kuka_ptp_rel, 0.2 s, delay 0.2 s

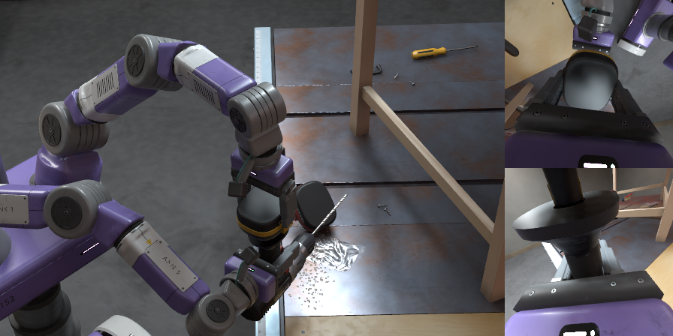R joints -39 88 -50 52 -56 -92 -118, 530 274 1042, -17 98 -6, 98 17 -1, 39. L joints -2 38 13 51 -33 98 109, 541 222 1182, -3 9 -100, -99 -16 2, 82. Torso joints 242. Camera 1287 -512 2155, -56 53 -64, 71 71 -3

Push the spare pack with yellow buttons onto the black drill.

R: GRIP(29.0)
L: PTP_REL {A1 0.29, A2 -0.22, A3 -0.06, A4 1.12, A5 0.10, A6 -0.90, A7 0.22}
L: GRIP(71.7)
